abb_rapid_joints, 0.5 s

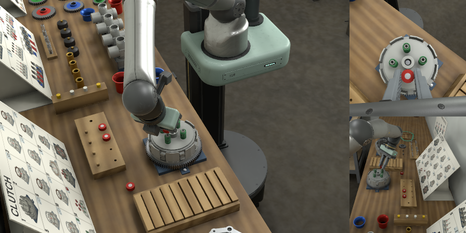R joints 71 49 45 81 -24 92 -158, 395 -338 122, -35 36 -86, 71 71 0, 21. Torso joints 484. Base. Camera 1284 -608 1024, -69 23 -68, 36 93 -5
MoveAbsJ [70.7,49.0,44.6,81.3,-23.9,92.2,-158.0], vmax, fine, tool0;
g_MoveTo 20.6;
Set_torso [483.5];
Set_base [0.0,0.0,0.0];

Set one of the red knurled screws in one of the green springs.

MoveAbsJ [70.5,49.8,44.2,81.7,-24.3,91.1,-158.0], vmax, fine, tool0;
g_MoveTo 0.1;
Set_base [0.3,0.0,0.0];
